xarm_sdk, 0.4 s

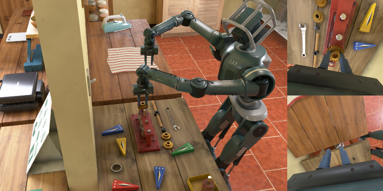R 505 -335 220, 1 0 -100, -99 13 -1, 28. L 612 33 179, 0 1 -100, 100 0 0, 29. Base. Camera 876 1459 1269, -15 -80 -58, -98 18 1
right.set_servo_cartesian([505.4, -334.5, 220.1, -179.6, -0.2, -97.3])
right.set_gripper_position(218)
left.set_servo_cartesian([611.5, 32.9, 178.6, 179.8, -0.4, 90.0])
left.set_gripper_position(228)
base.move(0.0, 0.0, 0.0)

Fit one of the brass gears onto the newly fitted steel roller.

right.set_servo_cartesian([505.1, -334.7, 219.8, -179.6, -0.2, -97.3])
left.set_servo_cartesian([610.6, 32.5, 176.1, 179.7, -0.4, 90.0])
left.set_gripper_position(0)
base.move(0.1, 0.0, 0.0)
